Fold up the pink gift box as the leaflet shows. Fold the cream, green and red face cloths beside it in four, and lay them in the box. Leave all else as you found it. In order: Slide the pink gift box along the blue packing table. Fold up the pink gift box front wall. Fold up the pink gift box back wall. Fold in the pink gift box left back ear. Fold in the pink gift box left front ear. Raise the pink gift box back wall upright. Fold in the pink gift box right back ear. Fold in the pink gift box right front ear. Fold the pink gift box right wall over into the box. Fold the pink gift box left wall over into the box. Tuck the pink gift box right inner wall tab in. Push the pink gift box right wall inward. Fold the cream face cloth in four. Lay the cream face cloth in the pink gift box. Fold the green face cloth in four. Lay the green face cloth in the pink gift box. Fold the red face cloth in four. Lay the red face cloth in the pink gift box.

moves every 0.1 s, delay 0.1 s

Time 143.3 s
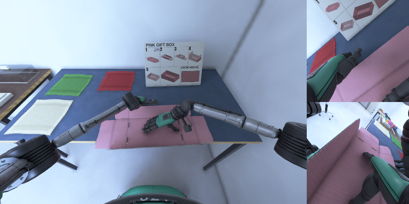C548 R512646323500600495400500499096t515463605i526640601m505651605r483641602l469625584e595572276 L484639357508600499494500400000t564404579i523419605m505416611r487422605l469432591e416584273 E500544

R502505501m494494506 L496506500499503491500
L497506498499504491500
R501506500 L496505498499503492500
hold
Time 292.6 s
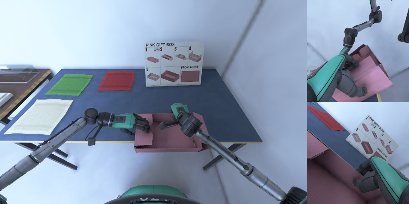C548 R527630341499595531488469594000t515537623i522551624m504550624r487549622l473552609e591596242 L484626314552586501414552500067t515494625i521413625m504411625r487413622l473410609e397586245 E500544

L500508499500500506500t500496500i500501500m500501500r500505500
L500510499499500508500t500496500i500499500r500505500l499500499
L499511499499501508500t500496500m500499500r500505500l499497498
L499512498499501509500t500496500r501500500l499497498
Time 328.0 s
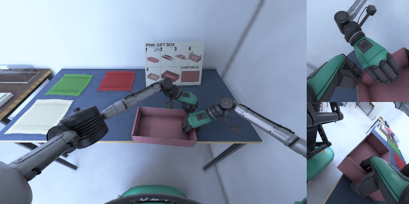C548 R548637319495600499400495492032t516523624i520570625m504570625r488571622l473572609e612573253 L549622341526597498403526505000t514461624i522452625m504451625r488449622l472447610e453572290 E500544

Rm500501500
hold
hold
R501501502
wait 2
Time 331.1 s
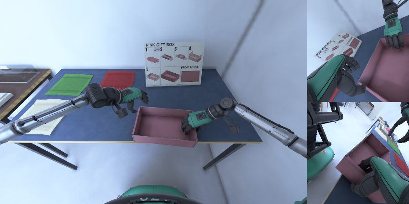C548 R548637319495600499400495492034t515522624i521571625m504571625r488572622l473573609e612573253 L484605336518597517432525431051t515486624i521420625m504420625r487420622l472418609e389566263 E500544

L501500500499500500500
hold
hold
hold
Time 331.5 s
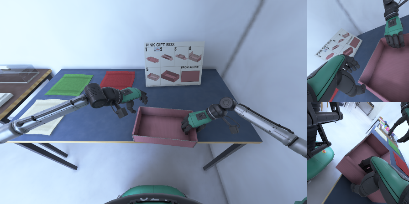C548 R548637319495600499400495492034t515522624i521571625m504571625r488572622l473573609e612573253 L484605336518597517432524431051t515486624i521420625m504420625r487420622l472418609e389566263 E500544

hold
R500499499
L500500500
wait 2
Rt500504500i500496500m500496500r500495500l499496500
Rt500505500i500495500
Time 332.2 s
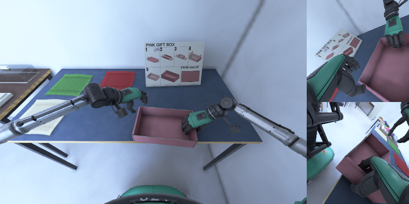C548 R548637319495600499400495492034t515522624i521571625m504571625r488572622l473573609e612573252 L484605336518597517432524431051t515486624i521420625m504420625r487420622l472418609e389566263 E500544

R501500499t500505500i500495500m500496500r500495500l500495500
Rt500504500i500495500m500496500r500495500l500495500
R502499500t500504500i500495500m500496500r500495500l500495500
Rt500504500i500495500m500496500r500495500l500495500
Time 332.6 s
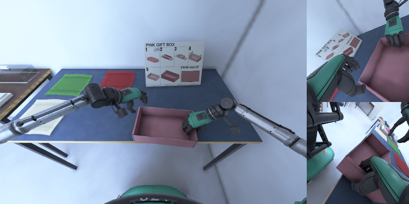C548 R548637319495600499400495492021t516528624i521564625m504566625r488565622l472567609e612573252 L484605336518597517432524431051t515486624i521420625m504420625r487420622l472418609e389566263 E500544

Rt499504500i500495500m500496500r500495500l500495500
Rt499504500i500495500m500496500r500495500l500495500
Rt500504500i500495500m500496500r500495500l500495500
Rt500505500i500494500m500496500r500495500l500495500
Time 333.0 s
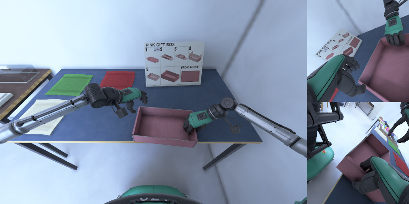C548 R549637319495600499400495492011t515533624i521558626m504560625r488558622l472560609e612573252 L484605336518597517432524431051t515486624i521420625m504420625r487420622l472418609e389566263 E500544

Rt500499500i500499500m500496501r500495500l500495500
Rm500496500r500495500l500495500
Rm500495500
Rm500494499
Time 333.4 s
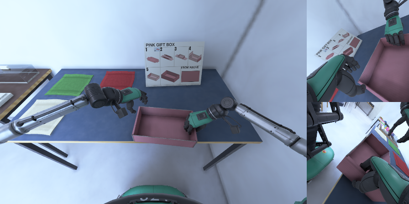C548 R549636319495600499400495492009t515532625i521557626m504555625r488552622l472554609e612573252 L484605336518597517432524431051t515486624i521420625m504420625r487420622l472418609e389566263 E500544

R500500501t500507498i499495498m500500499r500498500l500498500
R500500505500499500500t501514496i499492497m500500498
R499500510500498500500t502519494i499490497m500498498
R499500513500498500500m500496499r500497498
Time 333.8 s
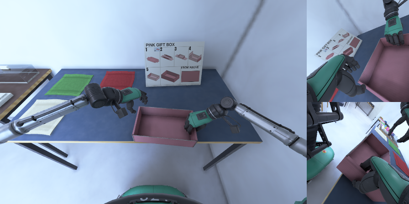C548 R549637320495600499401495491005t515534624i521556625m504554624r488551622l472552609e610574254 L484605336518597517432524431051t515486624i521420625m504420625r487420622l472418609e389566263 E500544

R499500514m500496499
R500500514500499500500i499490496r501496498
R500500514500498500500
R499500514i500491496
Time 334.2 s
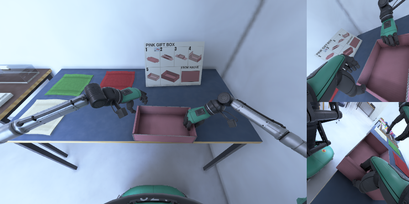C548 R549637326495600499401495488004t515535624i520555626m504553625r487551622l472552609e607575259 L484605336518597517432524431051t515486624i521420625m504420625r487420622l472418609e389566263 E500544

R499500513500498500500
R499500513
R499500513500499500500
R500500514500499500500
